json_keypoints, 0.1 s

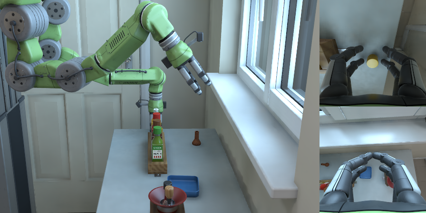R 630 -299 397, 61 0 -79, 0 -100 0, 0, tips 18 -6 146, 18 7 145, -18 24 146, -18 -24 146. L 483 281 19, 0 0 -100, -3 100 0, 43, tips 18 30 146, 18 -30 147, -18 -30 147, -18 30 147. Base. Camera 504 -1448 719, 0 95 -32, 100 0 1
{"right": {"points": [556.2, -298.9, 492.3, 629.6, -289.1, 397.3, 629.6, -309.1, 397.4], "thumb": [18.2, -6.4, 145.7], "index": [18.4, 6.7, 145.1], "middle": [-18.4, 23.9, 146.2], "ring": [-18.4, -24.0, 146.1]}, "left": {"points": [482.7, 281.6, 139.5, 481.5, 313.1, 19.4, 483.7, 249.7, 19.5], "thumb": [18.4, 29.8, 146.5], "index": [18.4, -29.7, 146.8], "middle": [-18.4, -29.7, 147.0], "ring": [-18.4, 29.6, 146.6]}, "base": [0.0, 0.0, 0.000]}

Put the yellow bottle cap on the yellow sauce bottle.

{"right": {"points": [556.5, -298.9, 492.2, 629.8, -289.1, 397.2, 629.8, -309.1, 397.3], "thumb": [18.2, -4.2, 144.8], "index": [18.4, 4.7, 144.5], "middle": [-18.4, 23.4, 146.5], "ring": [-18.4, -23.6, 146.4]}, "left": {"points": [482.4, 280.6, 138.9, 481.3, 312.2, 18.9, 483.4, 248.7, 18.9], "index": [18.4, -29.2, 147.2], "middle": [-18.4, -29.0, 146.9], "ring": [-18.4, 30.1, 146.7]}}
